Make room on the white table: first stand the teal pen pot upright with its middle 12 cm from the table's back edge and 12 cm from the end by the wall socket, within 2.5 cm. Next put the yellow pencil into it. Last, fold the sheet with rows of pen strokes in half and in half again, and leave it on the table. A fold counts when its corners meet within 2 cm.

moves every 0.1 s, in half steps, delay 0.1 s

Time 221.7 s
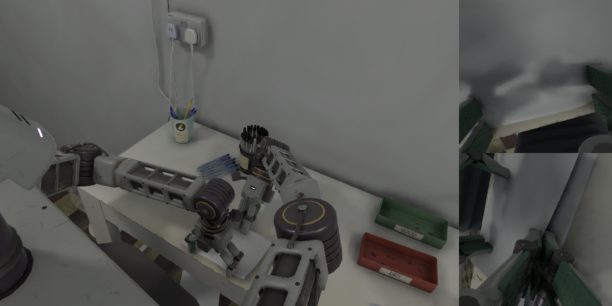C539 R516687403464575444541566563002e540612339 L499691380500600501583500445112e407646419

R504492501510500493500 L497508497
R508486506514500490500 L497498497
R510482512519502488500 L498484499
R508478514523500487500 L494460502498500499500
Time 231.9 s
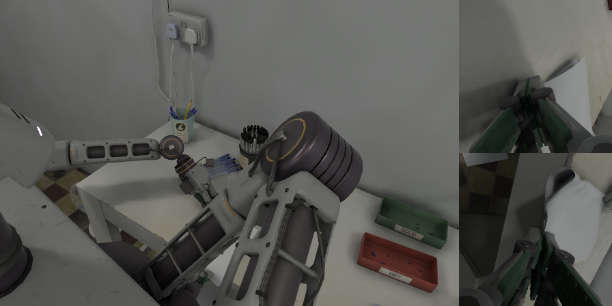C539 R490687365540571558540430559001e532569337 L500687420561568459556426462000e368641416

hold
R502494499497502503500
R503486503492502507500
R506478505484500511500
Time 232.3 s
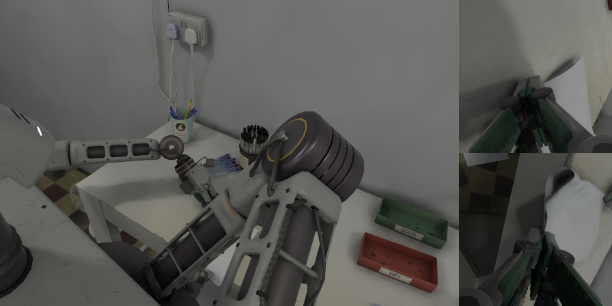C539 R490687365539572557541430559001e533568336 L500687420561568459556426462000e368641416

R509470508477500515500 L499502496
R510466514472502519500
R511464517471502521500
R514466521471500521500
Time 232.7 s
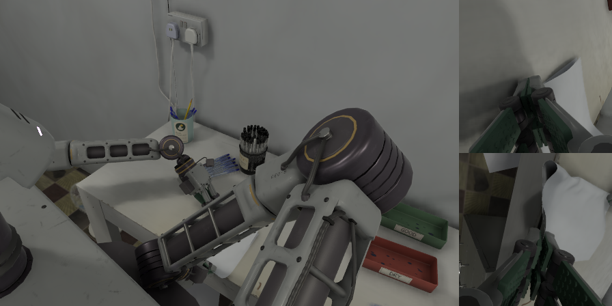C539 R492681367532584544547445569001e543561327 L500687420561568459556426462000e368641416

R518468524473500521500
R519470530473500521500
R522474531471500521500e537512470
R524480532471500521500
